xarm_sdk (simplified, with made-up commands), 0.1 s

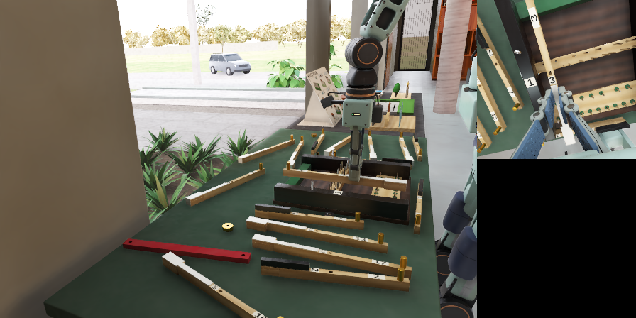R 339 280 80, 1 0 -100, 0 -100 0, 10. Base. Camera 234 1129 405, 42 -85 -32, -90 -43 -5
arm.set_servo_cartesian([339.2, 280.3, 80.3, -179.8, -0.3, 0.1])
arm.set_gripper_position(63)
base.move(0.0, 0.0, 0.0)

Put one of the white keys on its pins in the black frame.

arm.set_servo_cartesian([339.2, 280.3, 75.3, -179.8, -0.4, 0.0])
arm.set_gripper_position(0)
base.move(-0.1, 0.0, 0.0)
